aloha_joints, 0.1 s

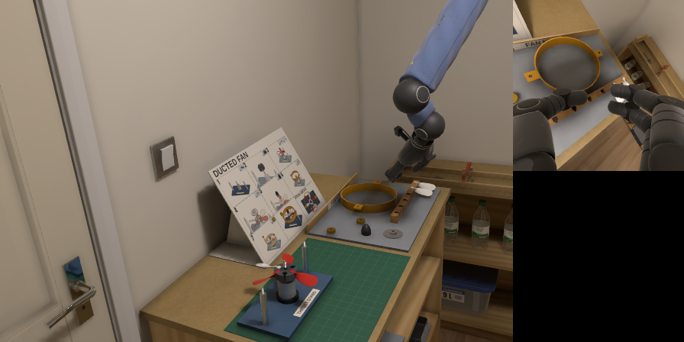R joints 104 59 -147 121 -73 -52 -77, 575 -625 135, 32 -60 -73, -63 -71 31, 32, tips 0 -28 159, 15 26 160, -15 27 160. Torso joints 922. Base. Camera 359 820 705, 42 -84 -35, -91 -41 -10
[1.811, 1.037, -2.568, 2.112, -1.282, -0.915, -1.343, 0.21, 0.000, -0.028, 0.159, 0.015, 0.026, 0.160, -0.015, 0.027, 0.160, 0.922, 0.000, 0.000, 0.000]

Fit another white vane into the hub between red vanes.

[1.880, 1.175, -2.570, 2.105, -1.168, -0.862, -1.748, 0.21, 0.000, -0.028, 0.159, 0.015, 0.027, 0.160, -0.015, 0.027, 0.160, 0.921, 0.000, 0.000, 0.000]
